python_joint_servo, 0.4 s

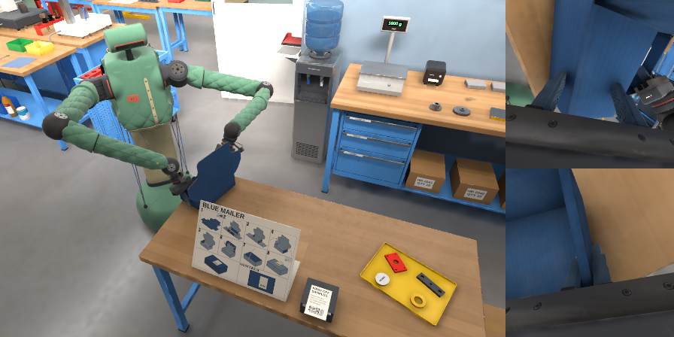R joints 103 16 -125 99 66 -42 69, 821 101 29, 43 25 -87, 50 -87 0, 9. L joints 49 69 -55 120 85 -57 74, 699 293 94, 31 -53 -79, 39 -68 62, 66. Torso joints 624. Base. Camera 2010 25 1212, -72 25 -65, 36 93 -4
right.servo_j([1.806, 0.275, -2.174, 1.731, 1.156, -0.726, 1.203])
right.gripper.move(0.009)
left.servo_j([0.853, 1.199, -0.952, 2.092, 1.492, -0.986, 1.285])
left.gripper.move(0.066)
torso.move(0.624)
base.move(0.000, 0.000, 0.000)

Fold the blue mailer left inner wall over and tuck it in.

right.servo_j([1.805, 0.276, -2.172, 1.734, 1.146, -0.725, 1.211])
right.gripper.move(0.005)
left.servo_j([0.981, 1.089, -1.038, 2.084, 1.311, -1.347, 1.446])
left.gripper.move(0.061)
